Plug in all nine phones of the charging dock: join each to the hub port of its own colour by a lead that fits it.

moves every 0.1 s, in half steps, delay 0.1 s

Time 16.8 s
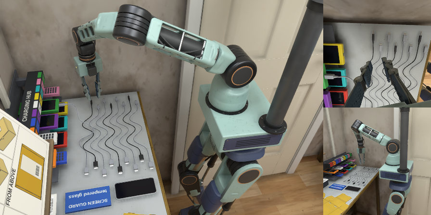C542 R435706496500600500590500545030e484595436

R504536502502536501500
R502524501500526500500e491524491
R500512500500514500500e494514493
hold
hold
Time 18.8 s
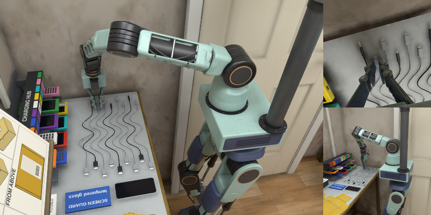C542 R436727503500600500597500523011e477609442

R500456500500494500500
R501430498500476500500
R499418493500458500500
R491416481501446498500
R483426466501440498500e523456480
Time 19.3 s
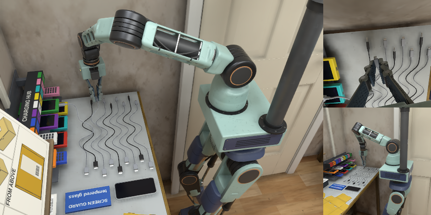C542 R436711502499600501590501544011e481600440

R473444450501440498500e519468474
R465458437500440500500e517476473
R461474427498440499500
R458488423498440499500
R458502425500438500500
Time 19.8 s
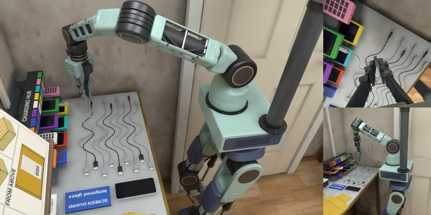C542 R428699486500600500552500585011e486591434

R464514435500440500500
R474536451499442502500
R482556467499442502500
R490568484500446500500e481532507
R493570492500452500500e480536510
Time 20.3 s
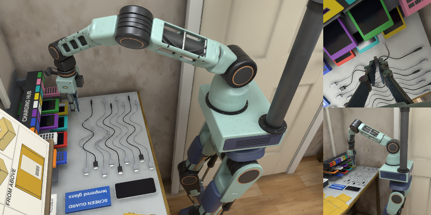C542 R420708472500600501498499600011e485594431

R486552496499470502500e483530512
R481532498499486502500e487526509
R486516498500494500500
hold
hold
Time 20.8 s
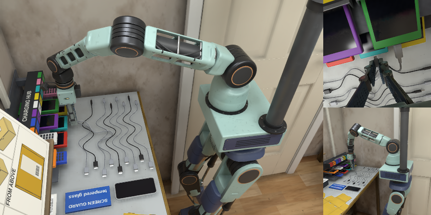C542 R417719471500600501478499598011e481602434

hold
hold
hold
R496500498
R495498497
R492500498
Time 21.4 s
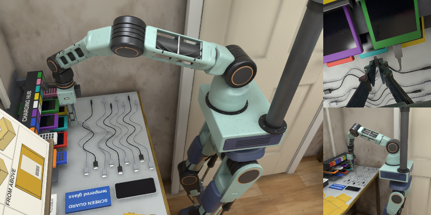C542 R417718471500600501478499598011e481602433

R490500498499500502500
R488500497
R484500497
R482500496500500504500
R480500495
